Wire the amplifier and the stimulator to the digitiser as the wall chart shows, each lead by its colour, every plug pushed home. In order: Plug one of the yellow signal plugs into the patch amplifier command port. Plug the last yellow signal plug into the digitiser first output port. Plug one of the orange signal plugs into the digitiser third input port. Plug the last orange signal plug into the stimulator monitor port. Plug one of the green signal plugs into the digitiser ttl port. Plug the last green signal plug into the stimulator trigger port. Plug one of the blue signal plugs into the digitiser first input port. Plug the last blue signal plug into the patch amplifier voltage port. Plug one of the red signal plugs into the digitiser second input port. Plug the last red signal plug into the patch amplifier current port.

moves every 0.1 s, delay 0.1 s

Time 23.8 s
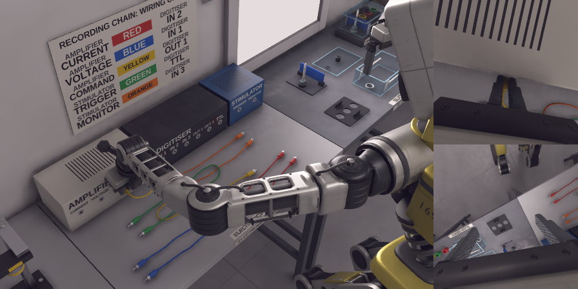C544 R618684524500600500413500451110e687649534 L439746464475594524571501571012e500685398

hold
L500500499
L502494497
L506484493500500499500
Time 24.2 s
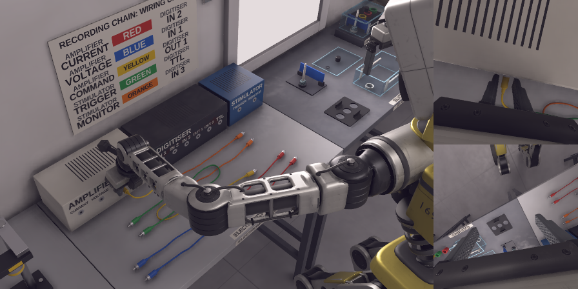C544 R618684524500600500413500451110e687649534 L439746464475594524571501571027e500684397

L516477494500504499500
L527475497500511500500
L535480503500518500500
L539489508500522499500
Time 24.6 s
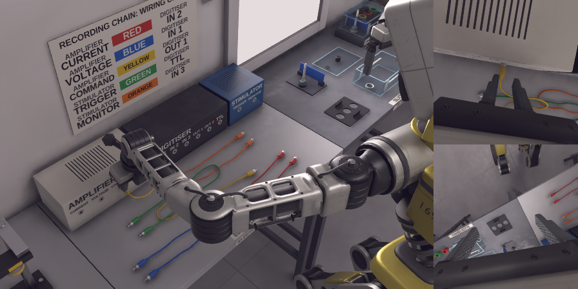C544 R618684524500600500413500451110e687649534 L447736462478594527578500563027e503683389

L540496512500525499500
L541499513500526499500
L541499514500526499500
L541499514500525499500
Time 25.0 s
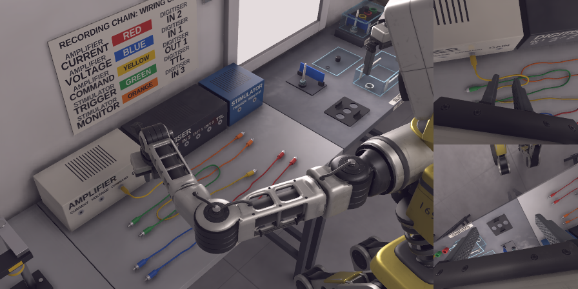C544 R618684524500600500413500451110e687649534 L465734467489594533595500531027e504682385

L542500514500526499500
L543500514500527500500
L544500515501527500500
L544499515500527499500
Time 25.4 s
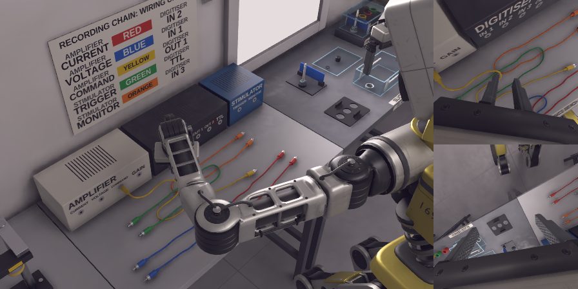C544 R618684524500600500413500451110e687649534 L483734473503594534600500492027e504683386

L544501515500528499500
L545503515500528500500
L545505515500528500500
L544507515500527500500e493500521
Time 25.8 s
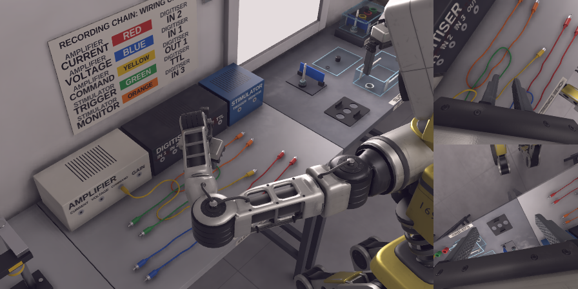C544 R618684524500600500413500451110e687649534 L502735479516594530588500452027e502683392

L542509514500526499500e493499522
L538511512500524499500
L531510510500519500500
L523508507500514500500
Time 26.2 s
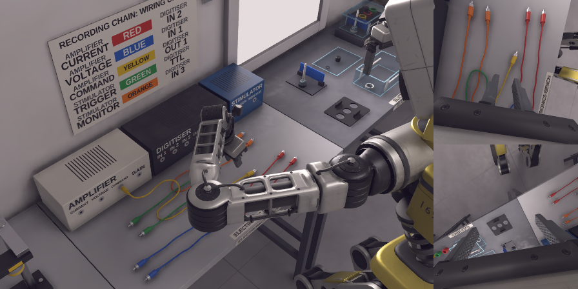C544 R618684524500600500413500451110e687649534 L519739485527594522564499424027e499684402

L513505504500508500500
L505502502
hold
hold
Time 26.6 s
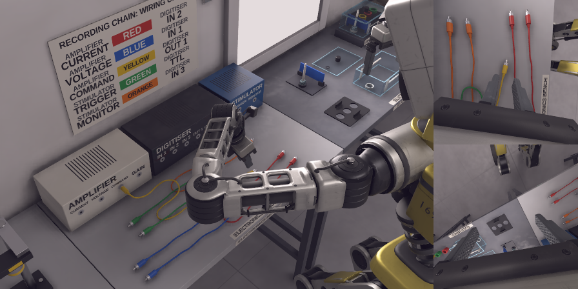C544 R618684524500600500413500451110e687649534 L524741487528594519556499417027e499685405

L500501500
L503509503501501500500
L507518505
L509527507500501500500
L509531508500501500500
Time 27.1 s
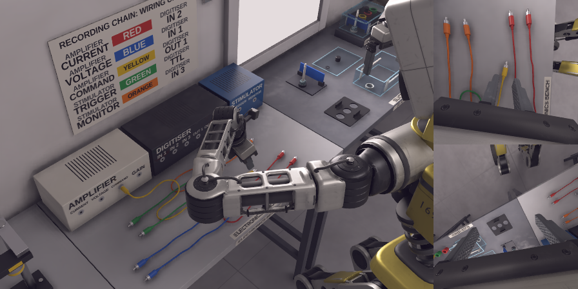C544 R618684524500600500413500451110e687649534 L526746488529594519556500417027e499687408

L507529506
L504522503e500504508
L501511501
L500503501
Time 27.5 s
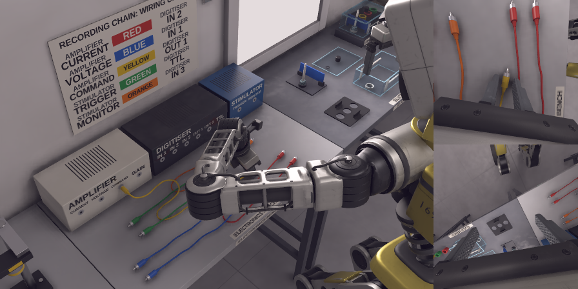C544 R618684524500600500413500451110e687649534 L529757490529594519555500416027e499689411

hold
L500500500500500500473
hold
hold
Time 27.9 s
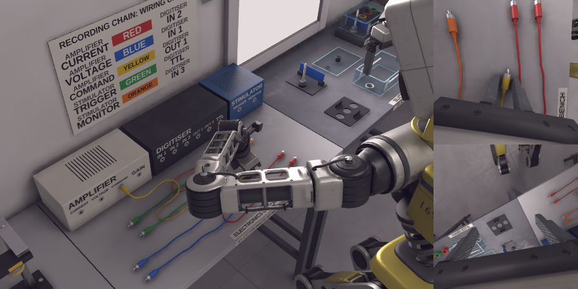C544 R618684524500600500413500451110e687649534 L529757490529594519555500416012e499689411

hold
hold
hold
hold
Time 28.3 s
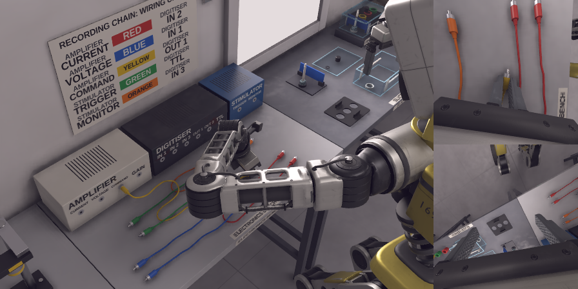C544 R618684524500600500413500451110e687649534 L529757490529594519555500416012e499689411

hold
hold
hold
hold
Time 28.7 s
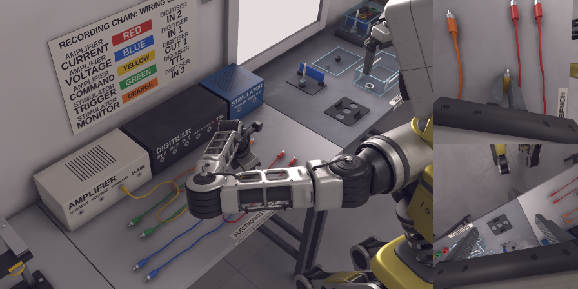C544 R618684524500600500413500451110e687649534 L529757490529594519555500416012e499689411

hold
hold
hold
hold
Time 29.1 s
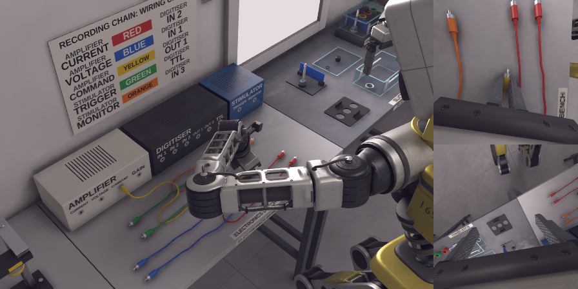C544 R618684524500600500413500451110e687649534 L529757490529594519555500416012e499689411

hold
hold
hold
hold
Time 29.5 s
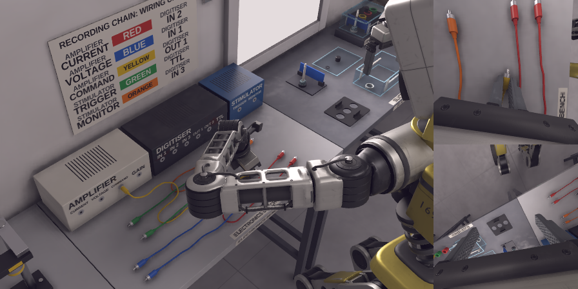C544 R618684524500600500413500451110e687649534 L529757490529594519555500416012e499689411

hold
L498489501500496500500
L496477502500491500500
L493467504500484500500
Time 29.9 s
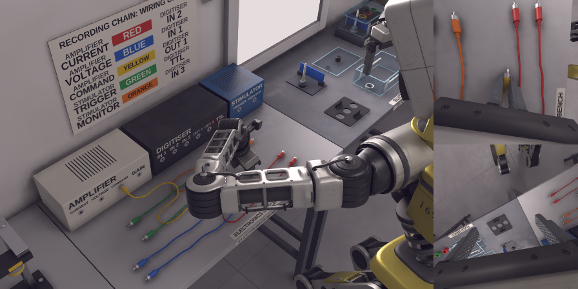C544 R618684524500600500413500451110e687649534 L528752491528594521560500420012e498688410

L491464506500478500500
L489468507500475500500
L488476507500473500500
L487484507500472500500
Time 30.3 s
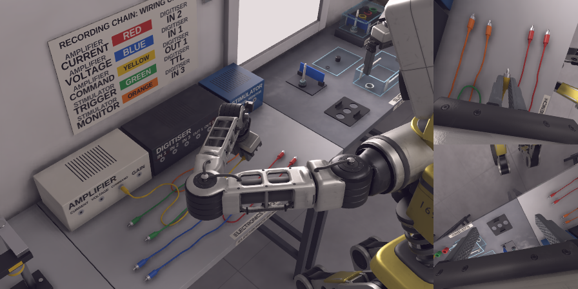C544 R618684524500600500413500451110e687649534 L523739494519594529584500446012e499684407

L488489507500471500500
L488494507500471500500
L488496507500471500500
Re500500499 L488498508500471500500e499496507
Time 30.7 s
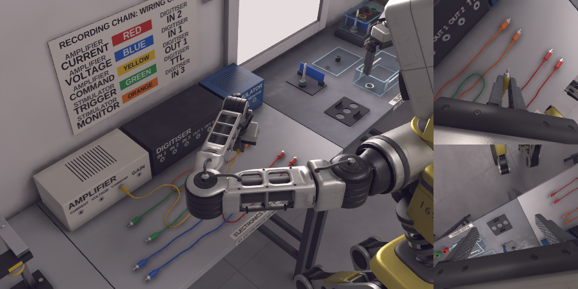C544 R618684524500600500413500451110e687649534 L518736496505594534599500486012e498683408

L488499508500471500500e499495510
L486500507500471500500
L485502508500471500500
L483508510500472500500
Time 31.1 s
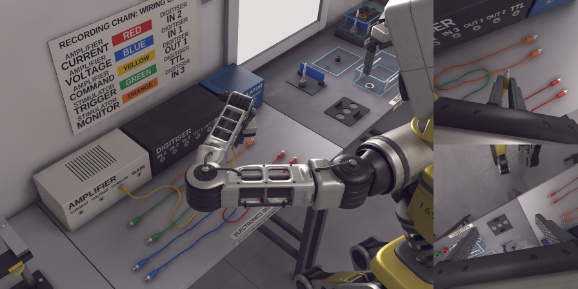C544 R618684524500600500413500451110e687649534 L512736500490594533596500529012e498682412

L481512513500473500500
L478516514500474500500
L478519514500477500500
L481518512500482500500
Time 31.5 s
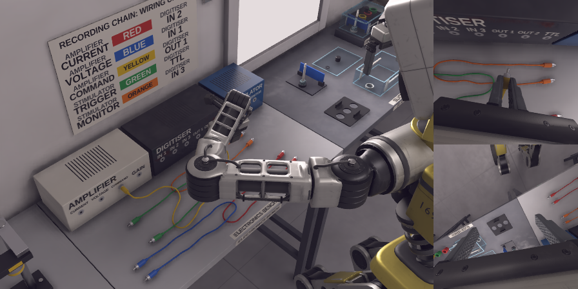C544 R618684524500600500413500451110e687649534 L503742506479594527578500562012e498685421

L486514509500488500500
L492507505500494501500
L498502502
hold
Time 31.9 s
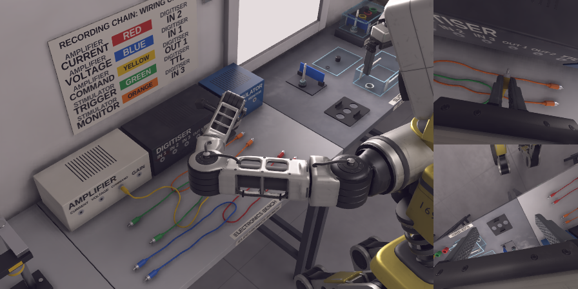C544 R618684524500600500413500451110e687649534 L499746508475594524570500571012e499686425

hold
L495499505500500499500
L489499510
L487500513
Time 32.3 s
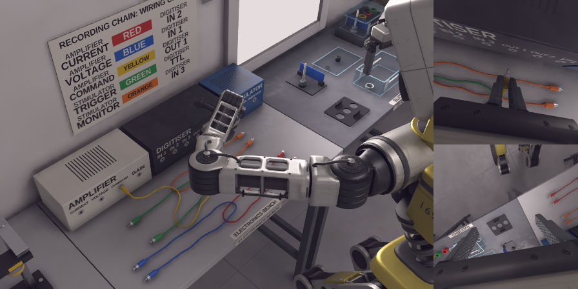C544 R618684524500600500413500451110e687649534 L497746510476594524570500571012e499686426

L487500513
L489500510
L492500508
L494500506e501498506
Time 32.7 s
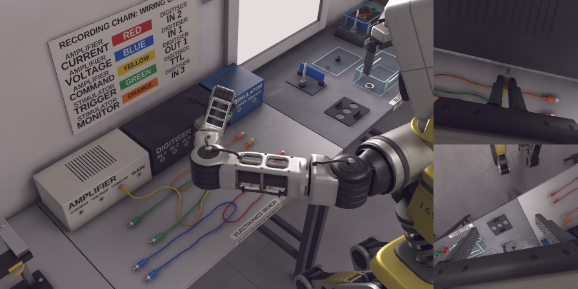C544 R618684524500600500413500451110e687649534 L493746515476594524571500571012e500687430

L494500506e501497505
L493499507
L492500508
L492500507
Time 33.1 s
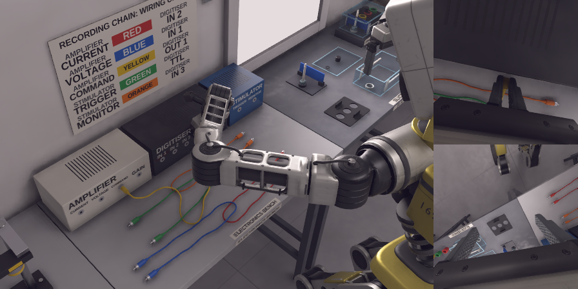C544 R619684523500600500413500451110e687649534 L491746517477595523571500571012e500686433

hold
hold
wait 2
L498500502
L500500499
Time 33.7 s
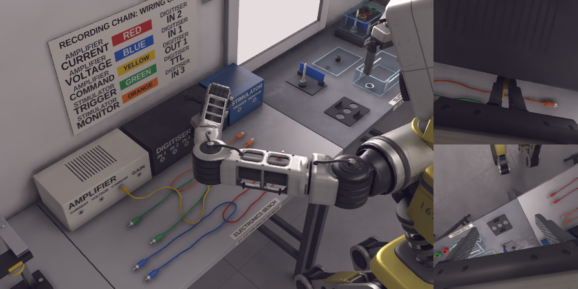C544 R619684523500600500413500451110e687649534 L491746517477594523571500571012e500686433

L501499499
hold
L501499499
hold
L501499499500500500515
hold
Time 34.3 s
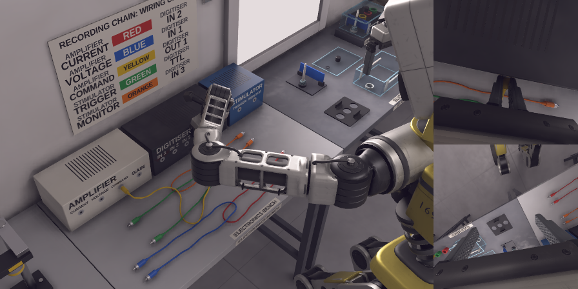C544 R618684524500600500413500451110e687649534 L491746517476594524571500571012e500686432

hold
hold
L500499499
L503491497
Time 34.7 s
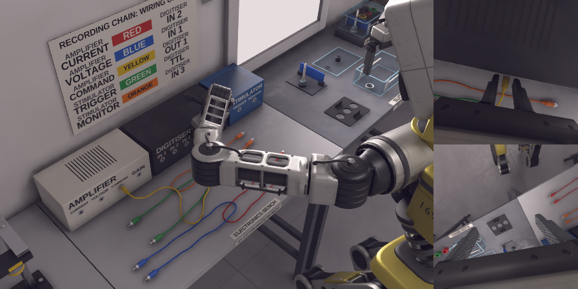C544 R618684524500600500413500451110e687649534 L491746516476594524571500571027e500686431

L507481494500501500500
L512476495500507500500
L516478497500513500500
L516486501500518500500
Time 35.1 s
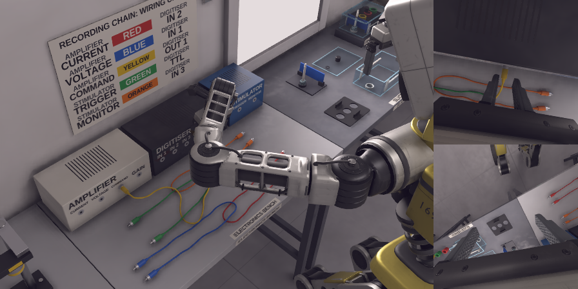C544 R618684524500600500413500451110e687649534 L496737514478594527577500564027e499683428

L515495505500522500500
L513501507500523500500
L512504508500523500500
L512504508500523500500
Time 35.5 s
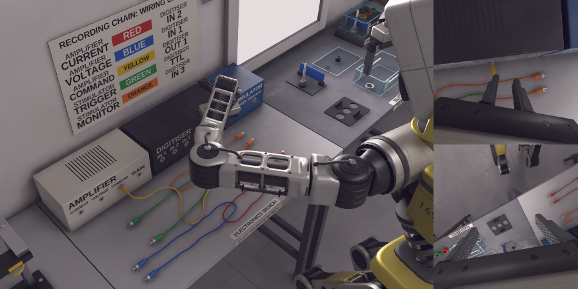C544 R618684524500600500413500451110e687649534 L502736517488594532594500535027e499683428

L513504508500523500500
L512503508500522500500
L512503508500522500500e501499506
L512503508500523500500
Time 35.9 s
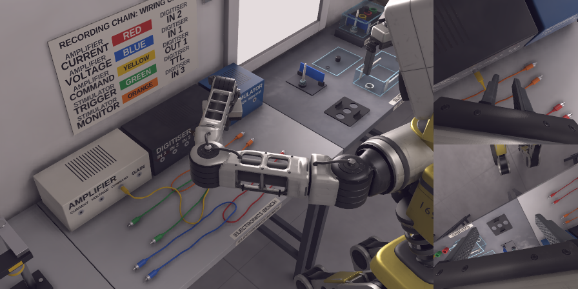C544 R618684524500600500413500451110e687649534 L507738520499594534600500502027e500684430

L512503509500523500500
L512504508500523500500
L512504508500523500500
L513503508500523500500
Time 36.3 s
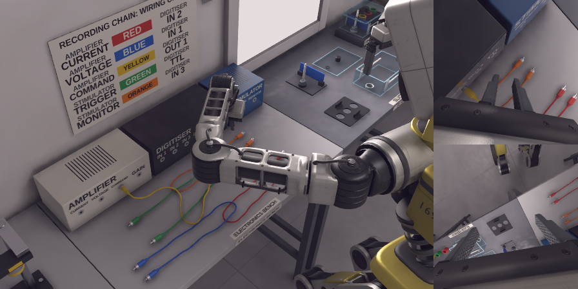C544 R618684524500600500413500451110e687649534 L512739524511594532595500468027e501686434

L512503508500522500500
L512503507500522500500
L511503507500520500500
L508502506501516500500
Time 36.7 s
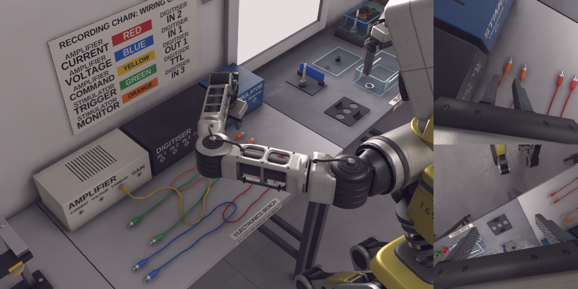C544 R618684524500600500413500451110e687649534 L517741527520594527580500440027e503687440

L506502504500511500500
L503501501500506500500
hold
hold
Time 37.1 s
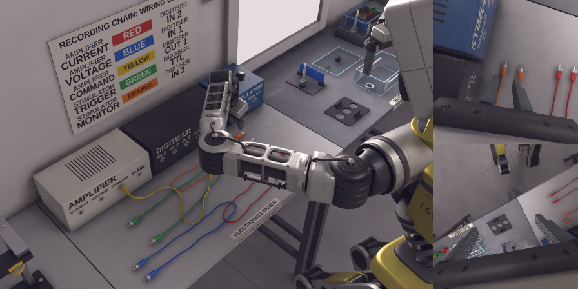C544 R618684524500600500413500451110e687649534 L519741528523594525573500431027e503688442

hold
L501504502500497500500
L502509504500494500500
L503514505500491500500
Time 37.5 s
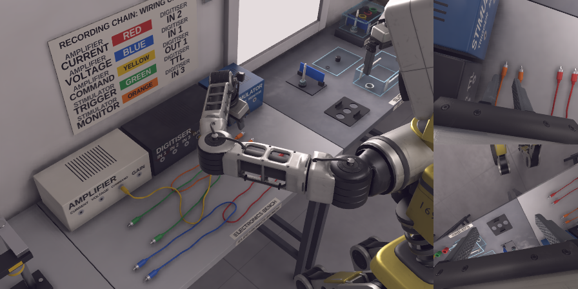C544 R618684524500600500413500451110e687649534 L519743529522594526576500435027e504688443

L503517506500489500500
L504523506500489500500
L504526506500491500500
L503524505500495500500
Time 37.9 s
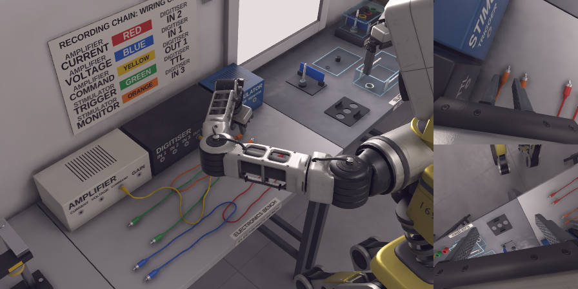C544 R618684524500600500413500451110e687649534 L521752531518594529585500447027e505692444

L501518504500497500500
L501510501
hold
L500500500
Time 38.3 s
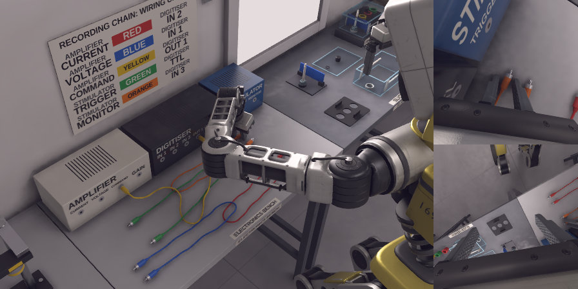C544 R618684524500600500413500451110e687649534 L521757532517594529586500449027e506694445

hold
L500500500500500500473
hold
hold
hold
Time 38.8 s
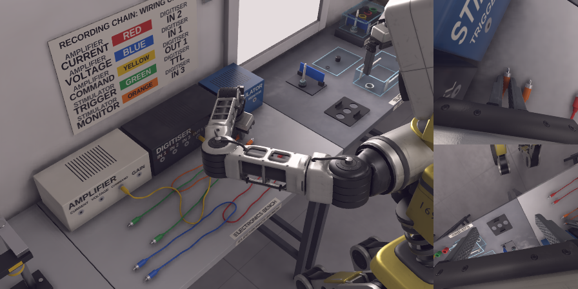C544 R618684524500600500413500451110e687649534 L521757532517594529586500449011e506694445

hold
hold
L500490496500497500500
L500477491500493500500
L498464484500488500500e490478482
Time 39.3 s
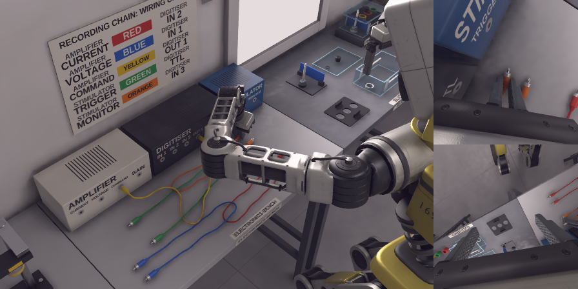C544 R618684524500600500413500451110e687649534 L521752531516594530588500453011e504692443

L495460478500482500500e489476476
L489465476500476500500
L484475476500473499500
L480485477499472499500
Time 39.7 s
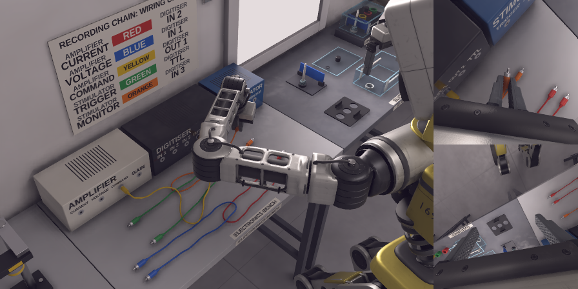C544 R618684524500600500413500451110e687649534 L517738521505594534599500484011e500684431

L477492477499471500500
L476497478499471500500
L475499479500471500500
L474504479500471500500
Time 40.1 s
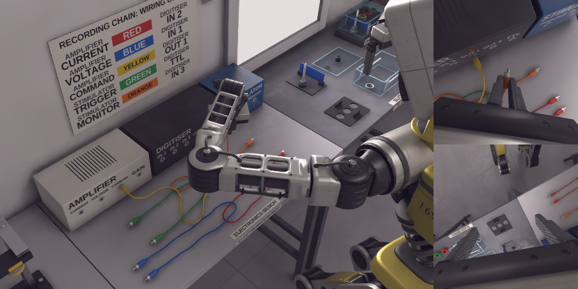C544 R618684524500600500413500451110e687649534 L507736511491594533596500527011e498683422

L473509479500471500500
L472515480500473500500
L473520481500477500500
L478520485499482500500
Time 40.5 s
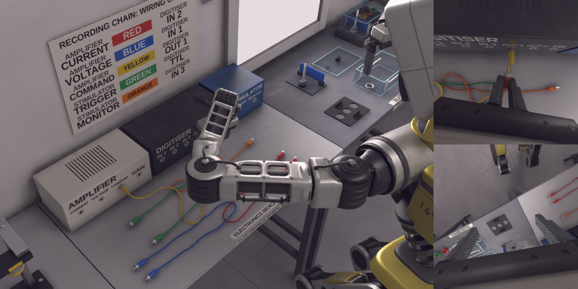C544 R618684524500600500413500451110e687649534 L495742503479594527578500562011e498685416

L484517490500488500500
L491510495500494501500
hold
hold
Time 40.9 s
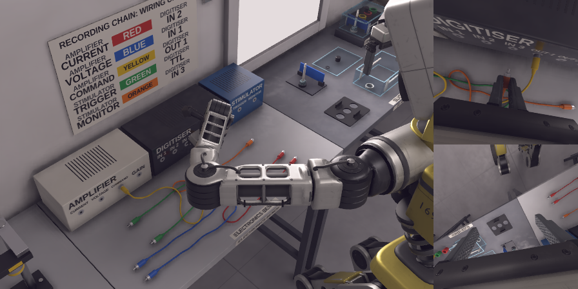C544 R618684524500600500413500451110e687649534 L491746500475594524571500571011e498686415

L501500500500500500500
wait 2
L495499504500499499500
L490499509
L487499512
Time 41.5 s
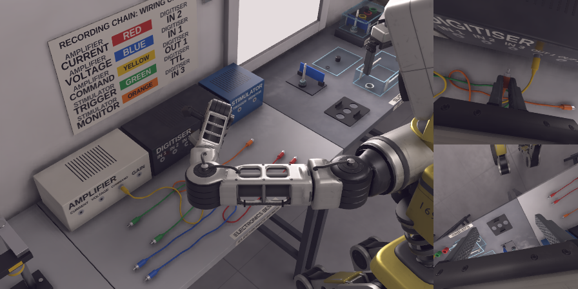C544 R618684524500600500413500451110e687649534 L489746501476594524570500571011e498686417

L488500513
L490500510e500496510
L492500508e501498508
Re500499501 L493499506e501499506
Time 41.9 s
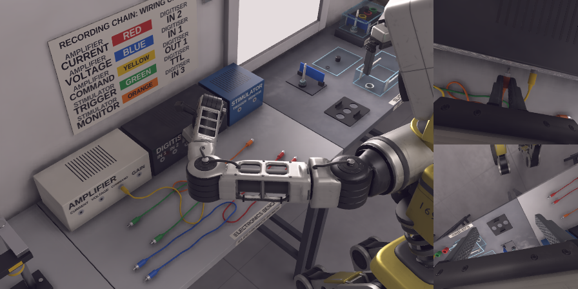C544 R618684524500600500413500451110e687649534 L485746506476594524570500571011e498686421

L495500506
L492498508
L491499508
L492499507
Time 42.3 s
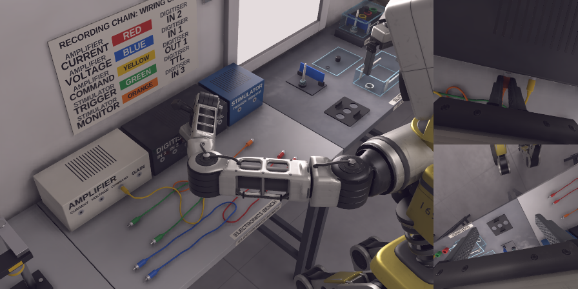C544 R619684523500600500413500451110e687649534 L483746508477595523570500571011e499686424

hold
hold
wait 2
L497499502
L500499499
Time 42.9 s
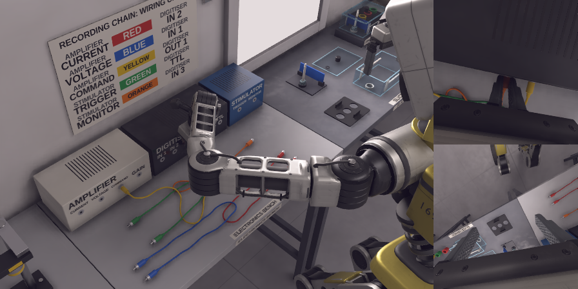C544 R618684523500600500413500451110e687649534 L483746508477595523570500571011e499686424

hold
hold
hold
hold
L501499499500500501515
